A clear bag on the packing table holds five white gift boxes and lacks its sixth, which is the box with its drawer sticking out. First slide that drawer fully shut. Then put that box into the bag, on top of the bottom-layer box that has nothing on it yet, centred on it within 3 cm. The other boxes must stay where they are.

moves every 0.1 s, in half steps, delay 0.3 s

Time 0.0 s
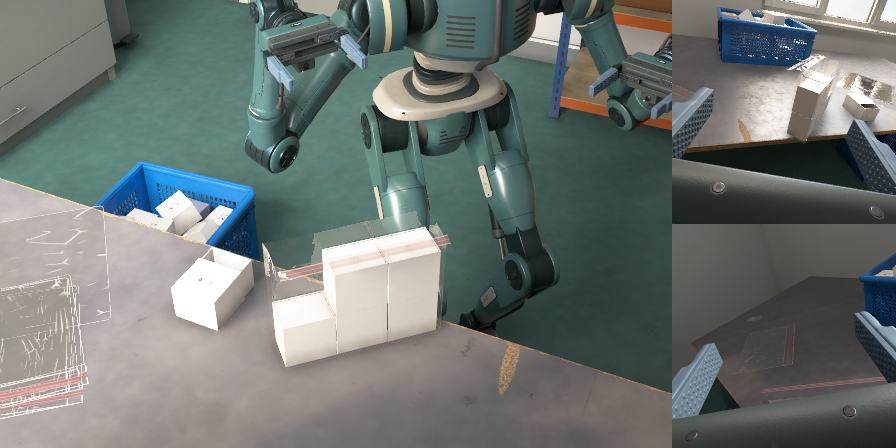C538 R494664545543508410410505457110e464733605 L617698578427507432432505573110e654752663

hold
R497506500499502507500
R490518499496504518500
R480534500492506537500
R472548500489510554500
R463562500490510569500
R456574499492510582500
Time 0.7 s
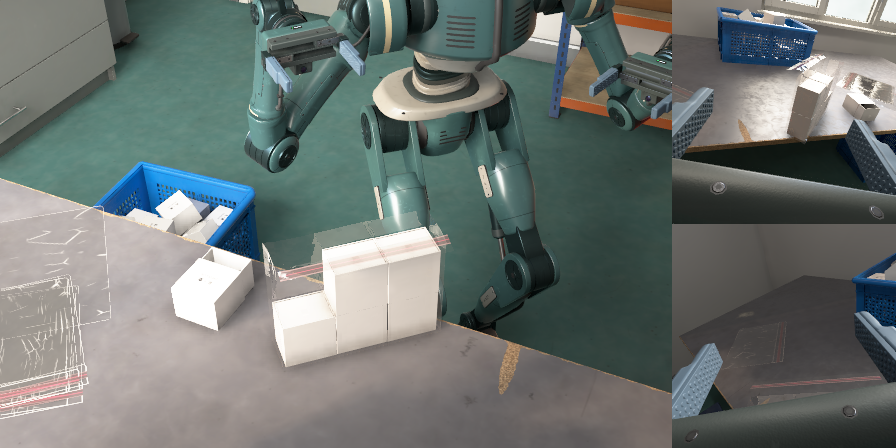C538 R492666544540510409409495459110e464734606 L617698578427507432432505573110e654752663

R452580500495508591500
R449582500499506592500
R449584500505502592500
R451584502508498592500
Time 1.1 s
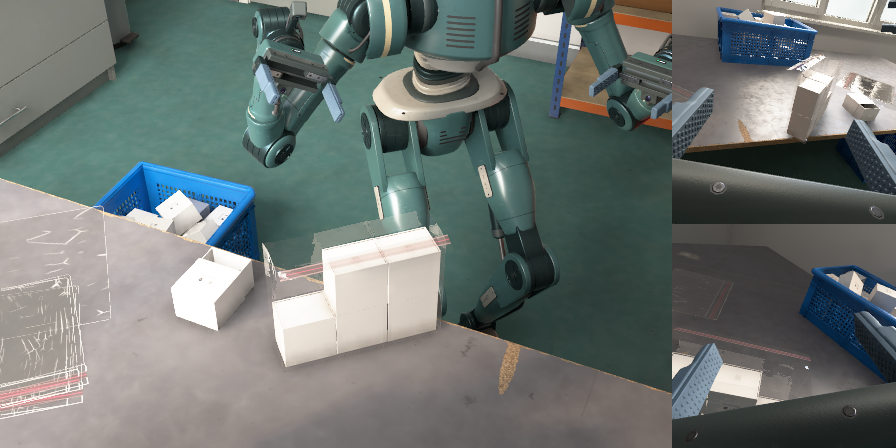C538 R484681544525522406423445467110e462739618 L617698578427507432432505573110e654752663

R449584503513494592500
R449586503519490589500
R449586503525486589500
R448588505529484588500
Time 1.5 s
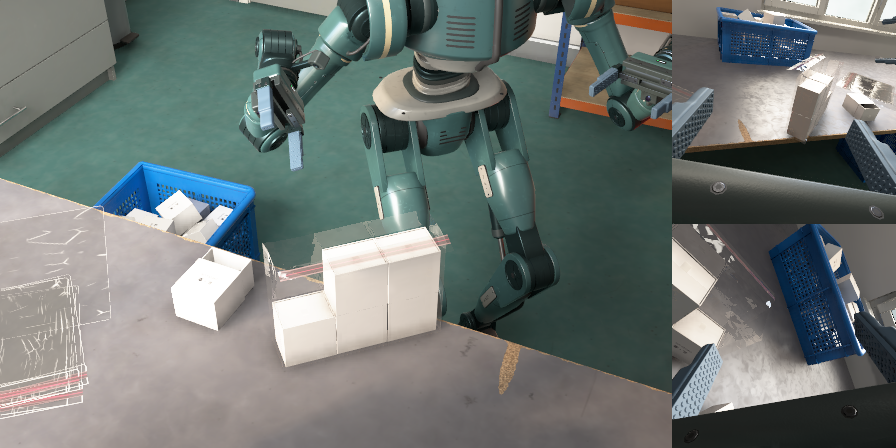C538 R473699545505536407476410464110e458741635 L617698578427507432432505573110e654752663

R448590505533480583500
R446592506537476579500
R446594506540474573500
R446594506540472568500
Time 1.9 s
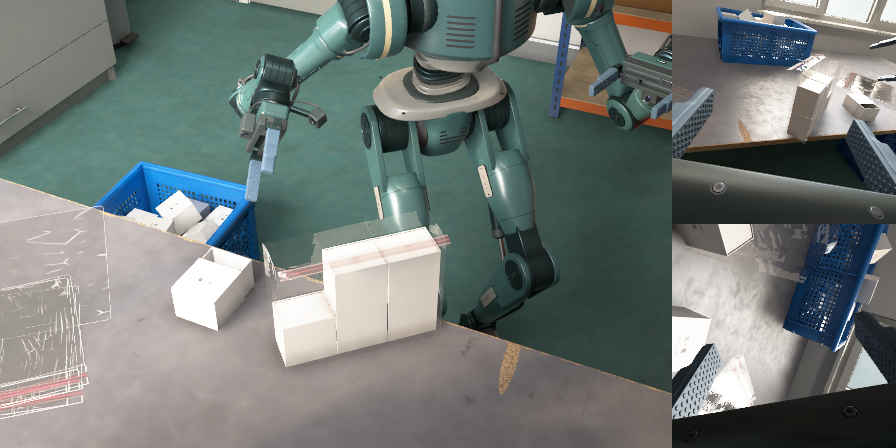C538 R461718546486550415539424449110e452736650 L617698578427507432432505573110e654752663

R452588506537474556500
R458576506533478544500
R467558504526482531500
R477540503518488518500
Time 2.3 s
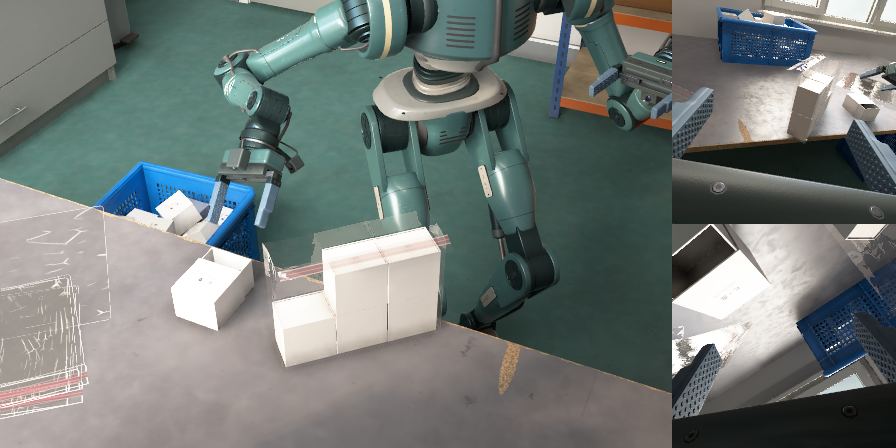C538 R449739547472562427580473446110e445724657 L617698578427507432432505573110e654752663

R487522501510494510500
R497506500503498503500
hold
hold
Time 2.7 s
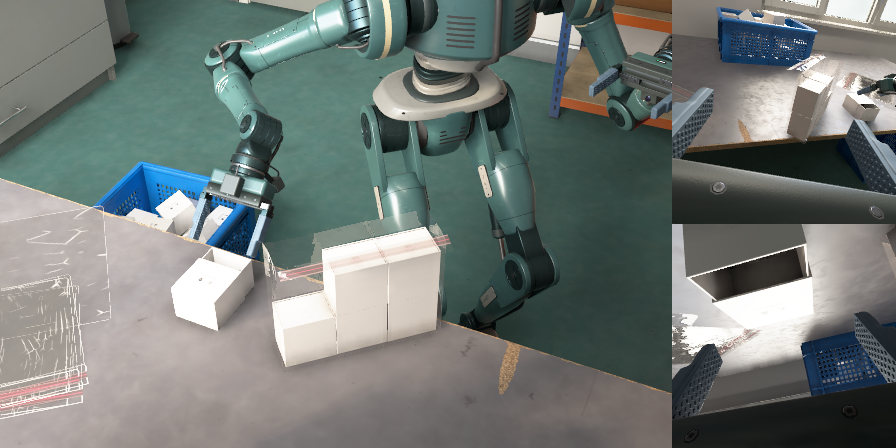C538 R443750548467568435589500454110e441717656 L617698578427507432432505573110e654752663

R499502499
R490510493
R482522485
R476534476
R476542470
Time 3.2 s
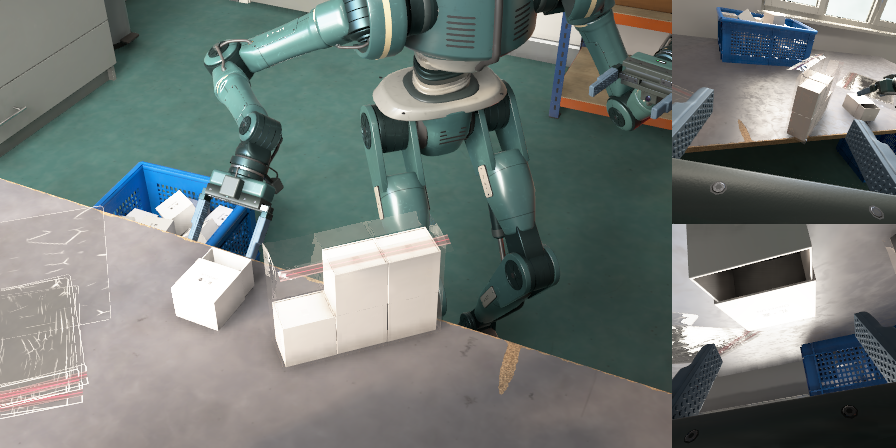C538 R443750548466568435589500454110e441717656 L617698578427507432432505573110e654752663

R480546469
R483544469499500499500
R487536473
R491528480
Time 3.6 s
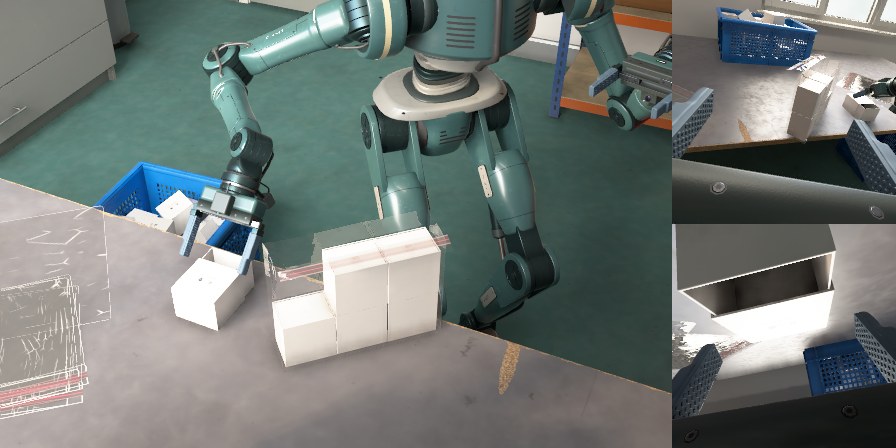C538 R438757543466568435589500454110e440717652 L617698578427507432432505573110e654752663

R496514490
hold
R500500500
R500500500500500500477
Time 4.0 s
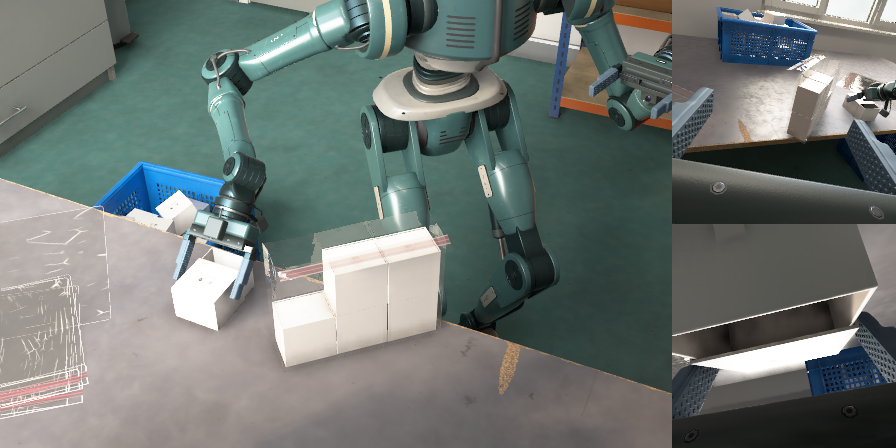C538 R435766538467568435589499454110e440718647 L617698578427507432432505573110e654752663

hold
hold
hold
hold
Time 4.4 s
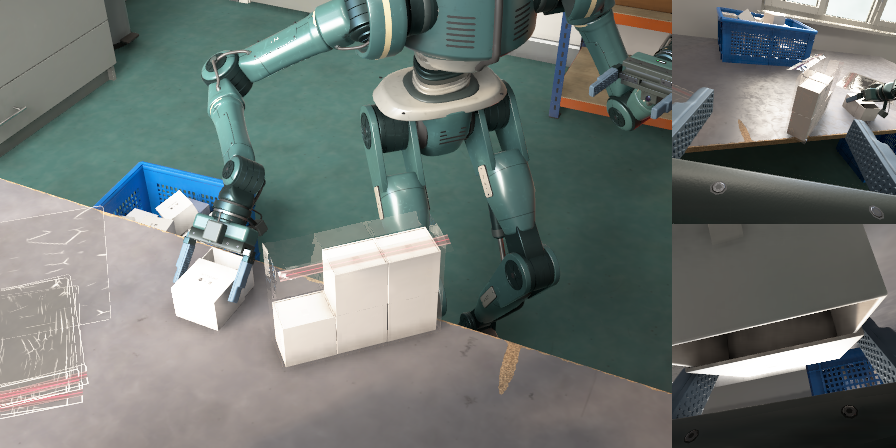C538 R435766537467568435589499454101e440718646 L617698578427507432432505573110e654752663

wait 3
R501484501499504496500e503506503
R504466501496510487500
R508448500489520472500
R511440500481530456500
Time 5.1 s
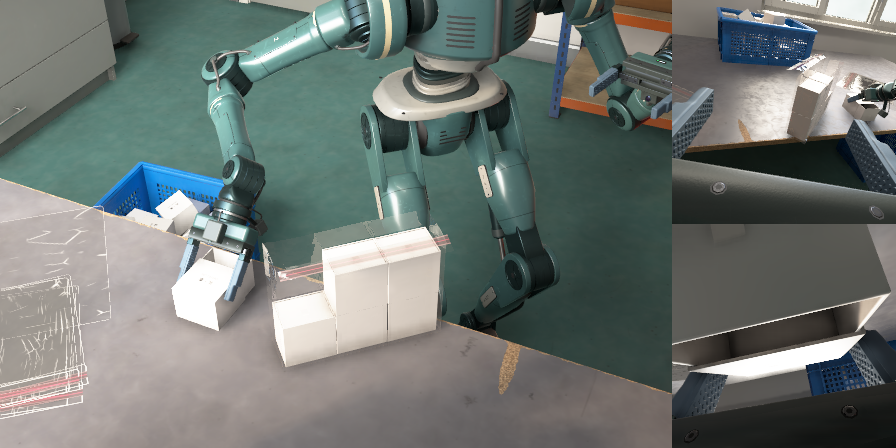C538 R435766537467568435589500454089e440718646 L617698578427507432432505573110e654752663

R513452501477542441500
R514470500476550431500
R513488499477554427500
R511496500480556424500
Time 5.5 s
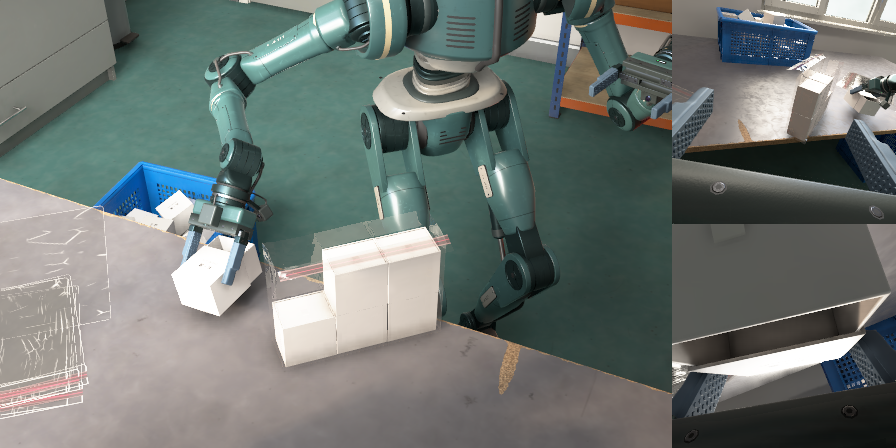C538 R437756537471569434579478443089e442721648 L617698578427507432432505573110e654752663

R511500500483556424500
R513500501485556424500e551556480
R513502501490556422500e552550476
R513504501493556422500e549544473
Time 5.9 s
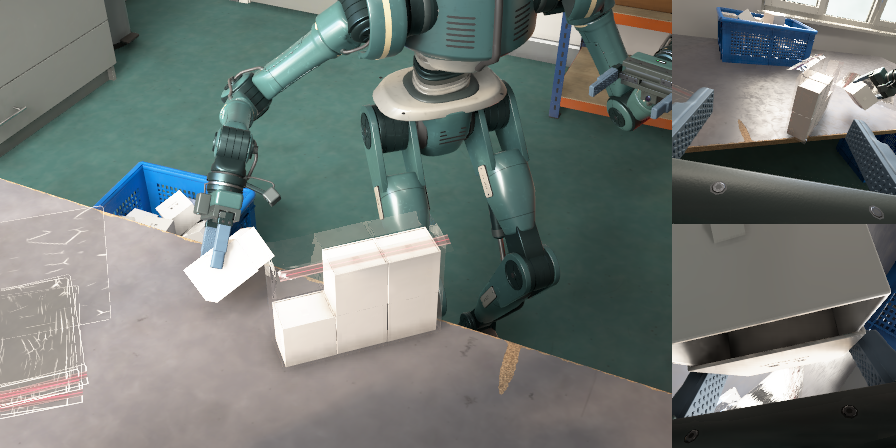C538 R439752537482570431527436428089e450733648 L617698578427507432432505573110e654752663

R511508500495556425500e547538470
R511512500498556425500e548534469
R510518501502556424500e548530466
R508524503505554426500
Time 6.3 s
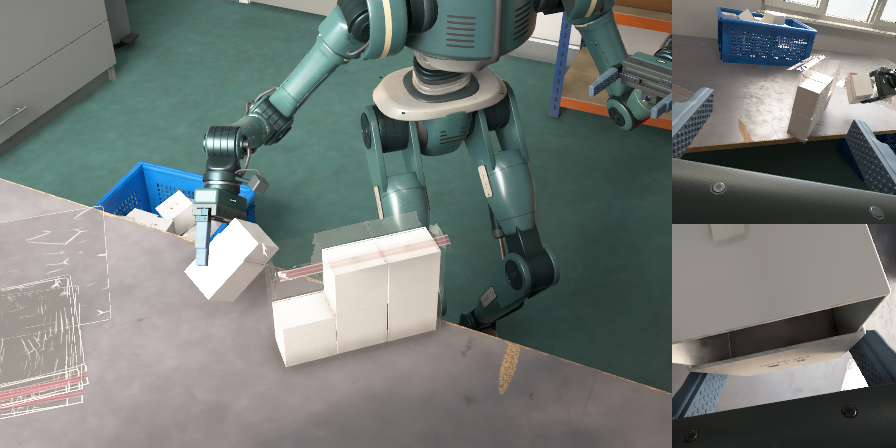C538 R442753538493571430457435437089e461744643 L617697578427507432432505573110e654752663

R510532501507548436500
R507536501507540448500
R503538500504524470500
R500532500501508490500
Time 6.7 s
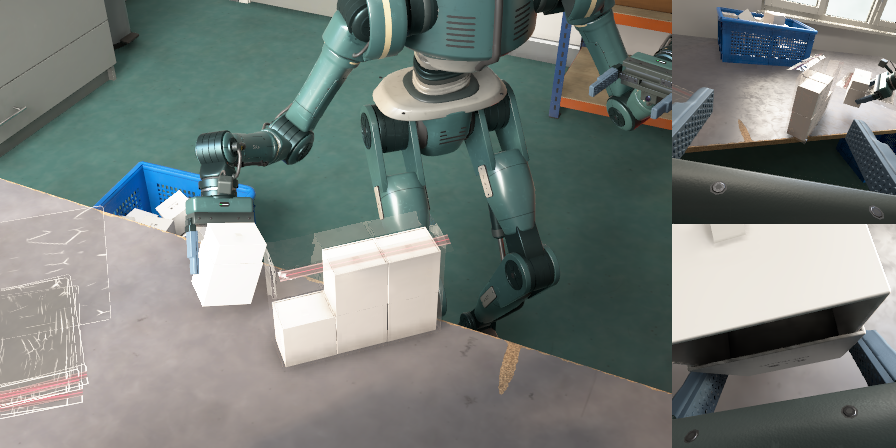C538 R445757538505573431409475467089e471751636 L617698578427507432432505573110e654752663

R500520500
R500506500500500500500
hold
hold
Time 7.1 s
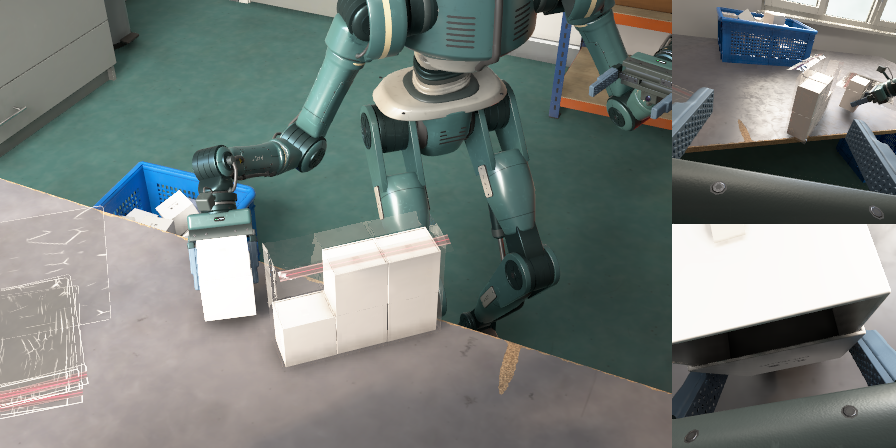C538 R446764538510573432401500485089e476754634 L617698578427507432432505573110e654752663

R500502500
R500508500
R501512501e510504499
R500510500
R500510500
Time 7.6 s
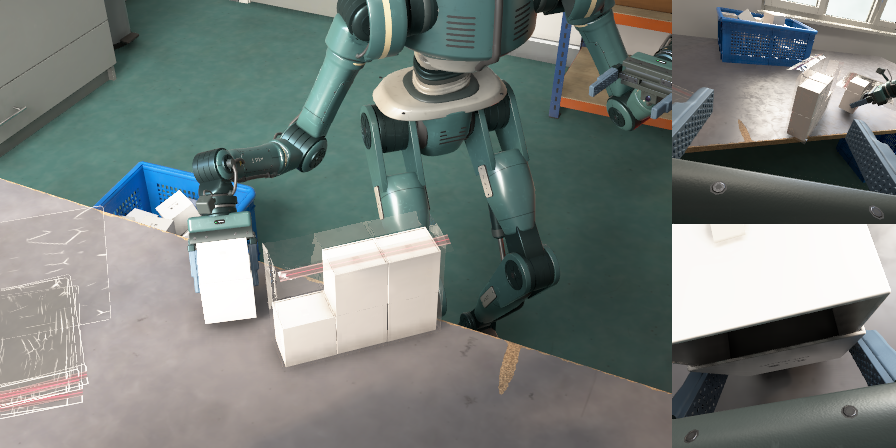C538 R446765538510573432401500485089e477754634 L617698578427507432432505573110e654752663

R500510500
R500512500
R500512500
R500510500
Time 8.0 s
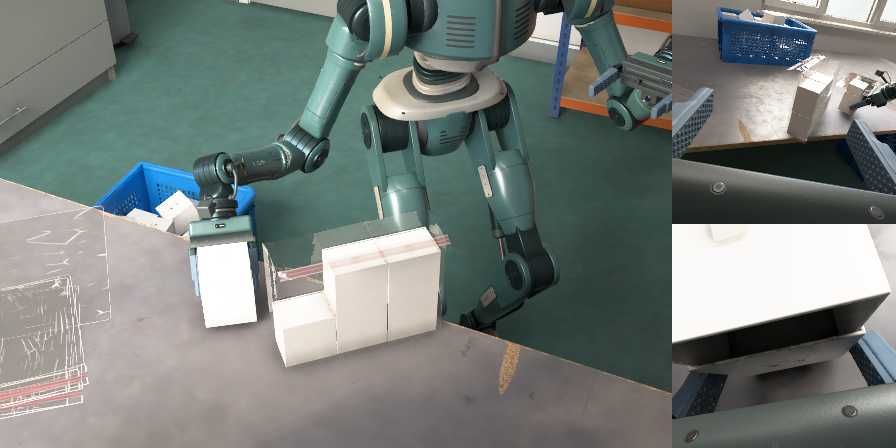C538 R446768538510573432401500485089e478754634 L617698578427507432432505573110e654752663

R500510500
R500500500
hold
hold
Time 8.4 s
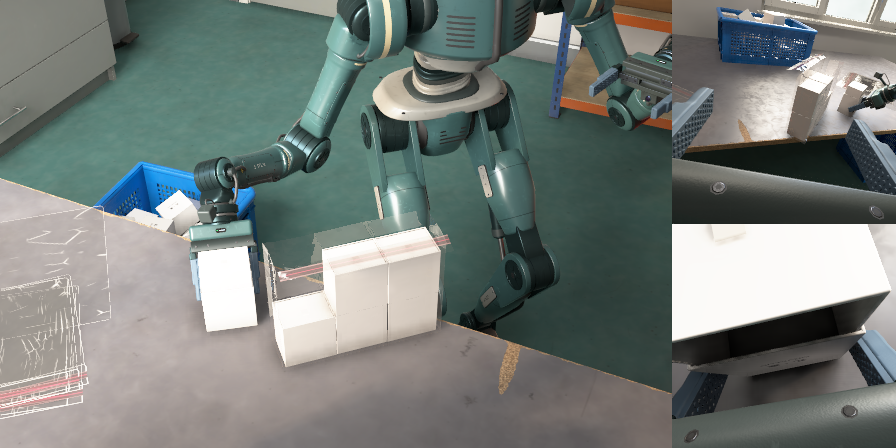C538 R446770538510573432401500485089e479755635 L617698578427507432432505573110e654752663

hold
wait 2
R500500500500500500515
hold
hold
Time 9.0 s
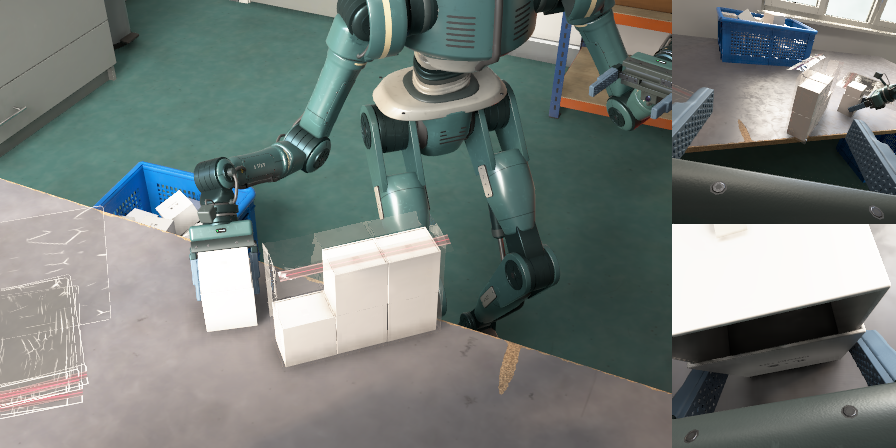C538 R446770538510573432401500485089e478755635 L617698578427507432432505573110e654752663

hold
R499498501
R499486504497500500500
R499472507496500499500
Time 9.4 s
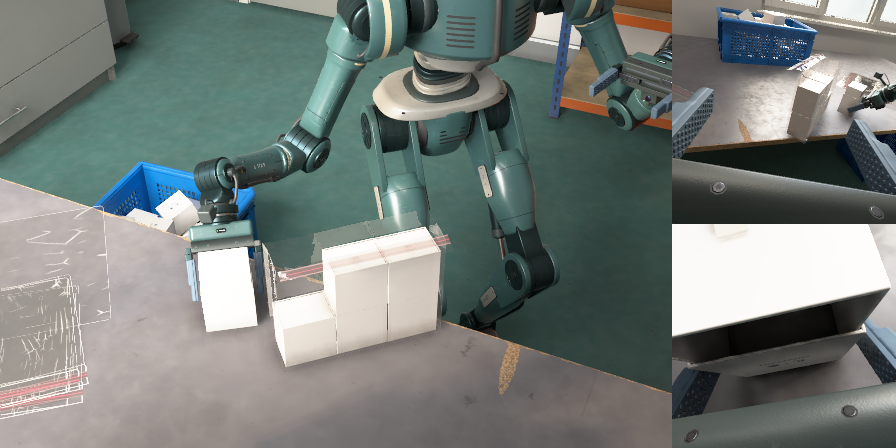C538 R446770538510573432401500485104e478755635 L617698578427507432432505573110e654752663

R499454510492500497500
R499434513487500499500
R499418510484500499500e497498497
R500412503483500497500
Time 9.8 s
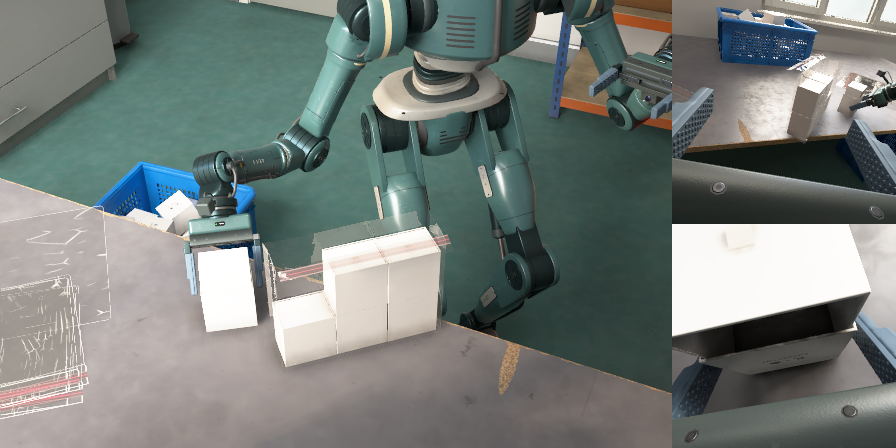C538 R445766539511571431401500485104e478754636 L617698578427507432432505573110e654752663

R503416494483500497500
R503426489486500497460
R503452483490500499460
R501480479496500499460
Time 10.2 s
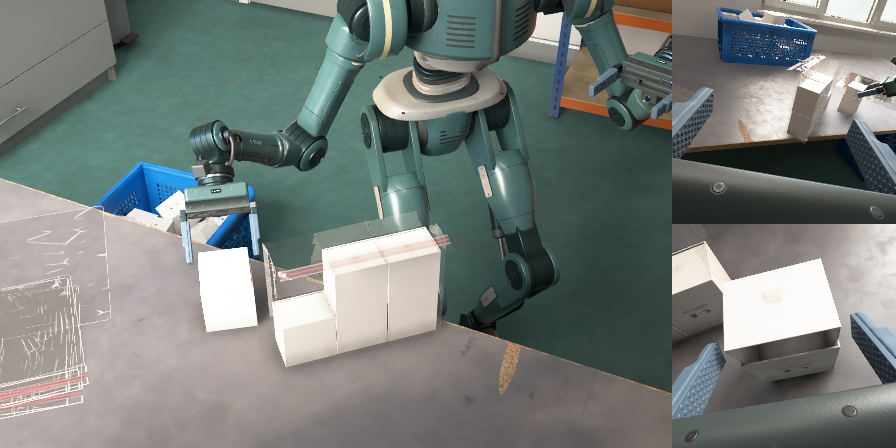C538 R445748540512562423401500485104e477754635 L617698578427507432432505573110e654752663

R501496484499500499460
R501500493500500500468
hold
R500500500
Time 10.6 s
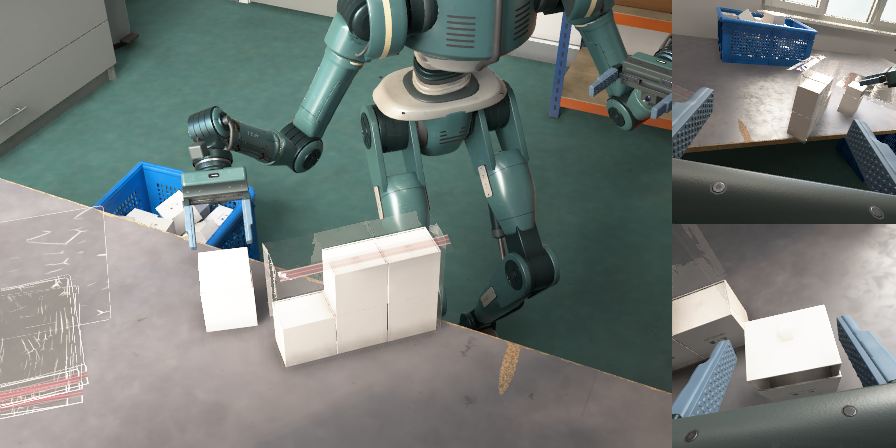C538 R446740537512557419401500485079e474752631 L617698578427507432432505573110e654752663

hold
hold
hold
R500510492
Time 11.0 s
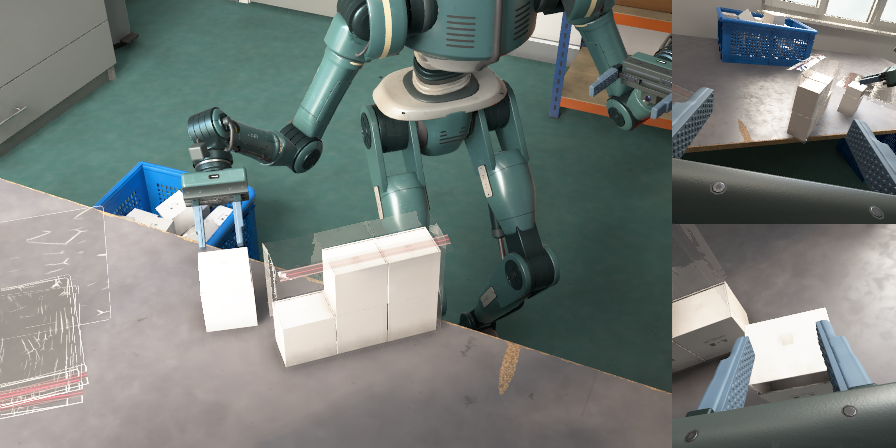C538 R446740536512557419401500485052e474752631 L617698578427507432432505573110e654752663

R499522484e510504493
R499530487e516508496
R500536492
R501538496
R500538500
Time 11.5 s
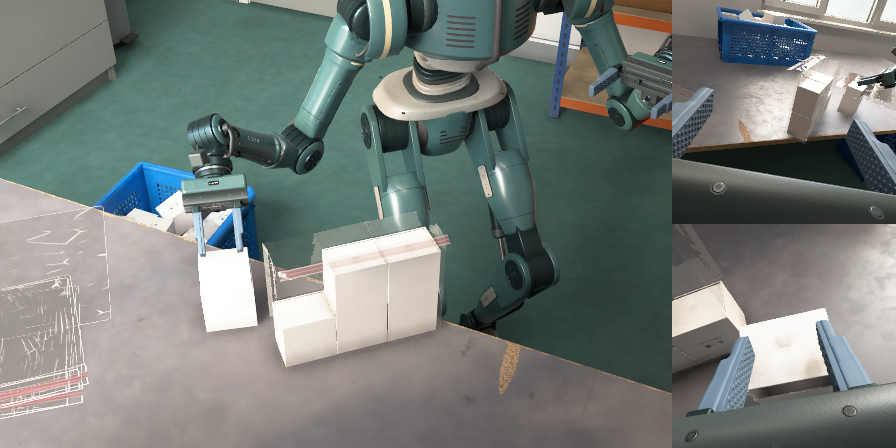C538 R446743534512558419401500485052e475752630 L617698578427507432432505573110e654752663

R500534500
R500528500
R500516500
hold
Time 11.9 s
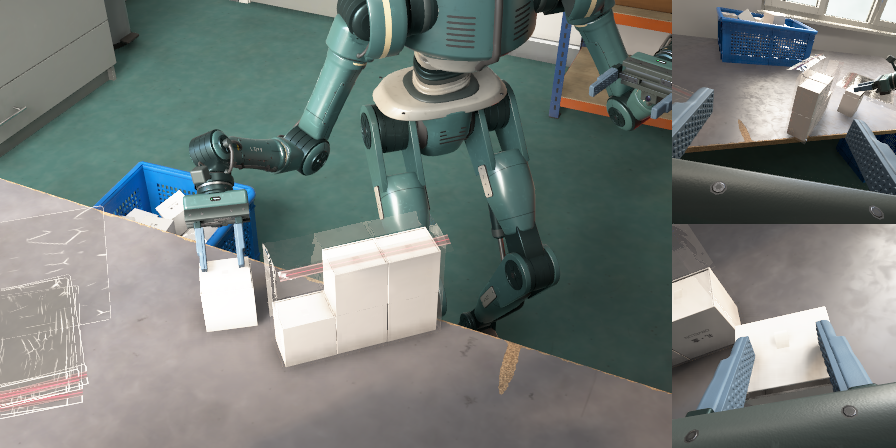C538 R446750534512557419401500485052e478754632 L617698578427507432432505573110e654752663

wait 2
R500500500
R500502500
R500504500
R500504500
R500504500
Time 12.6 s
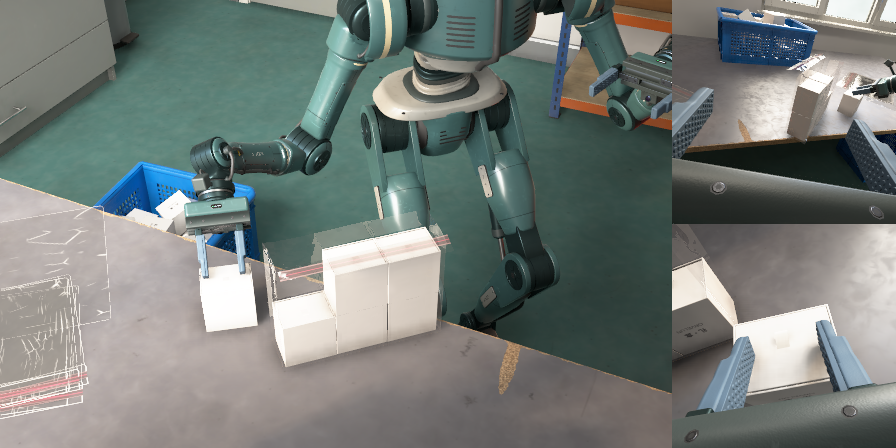C538 R446753534512557419401500485052e479755633 L617698578427507432432505573110e654752663

R500504500
R500504500
R500506500
R500508500
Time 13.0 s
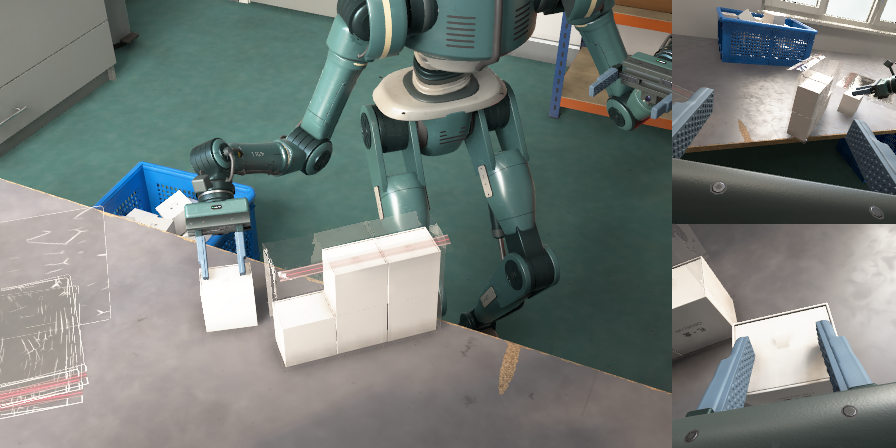C538 R446754534512557419401500485052e479755633 L617698578427507432432505573110e654752663

R500500500
hold
hold
hold
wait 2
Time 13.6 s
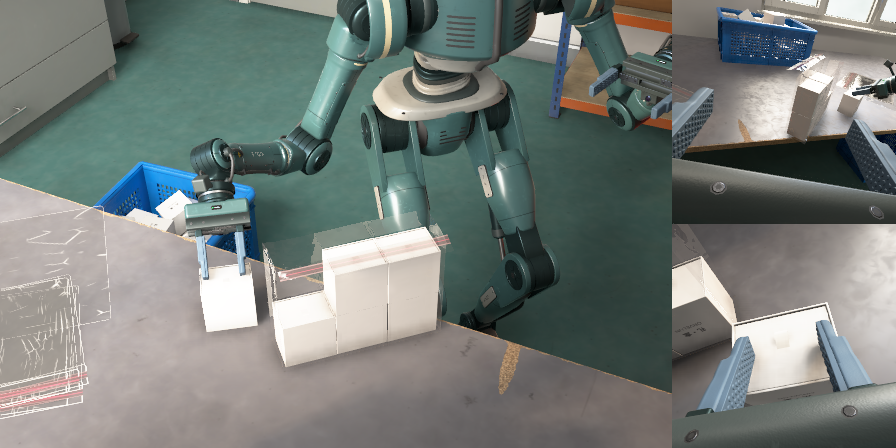C538 R446754534512557419401500485052e479755633 L617698578427507432432505573110e654752663

R499494496
R499488493500500500540
R499490496499500501540
R499496499499500501540
R500500500500500500540
R500500500500500500532
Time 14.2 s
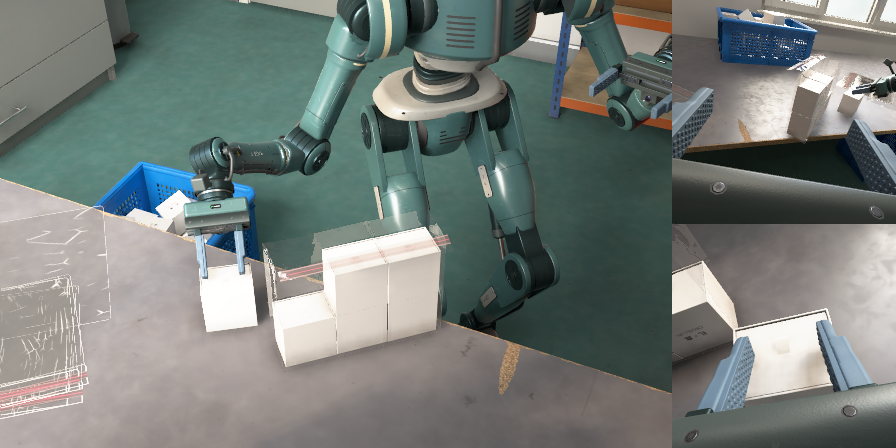C538 R446753533512557419401500485057e478754632 L617698578427507432432505573110e654752663

hold
hold
hold
R500502500
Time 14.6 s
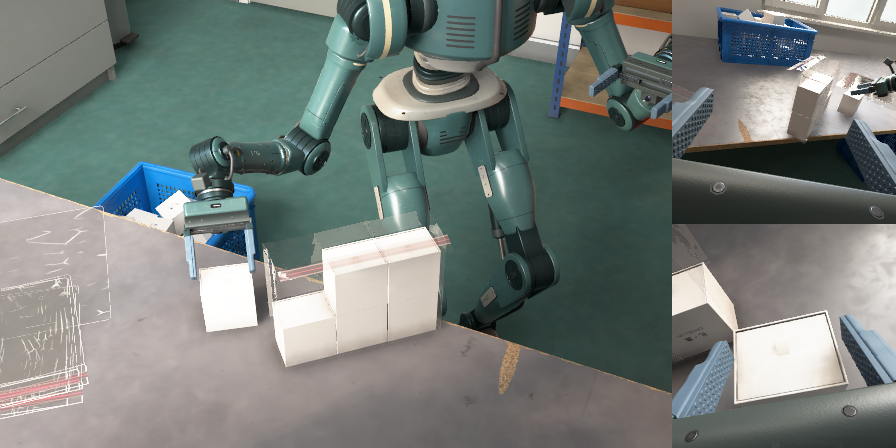C538 R446752533512557419401500485093e478754632 L617698578427507432432505573110e654752663

R500510500
R500520500
R500522500
R500518500500500500485
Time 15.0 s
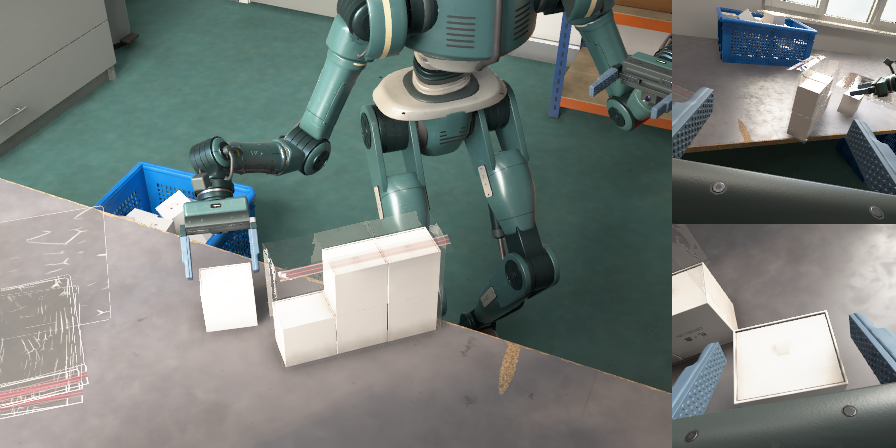C538 R446753533512557419401500485103e478754632 L617698578427507432432505573110e654752663

hold
hold
R500502500
hold
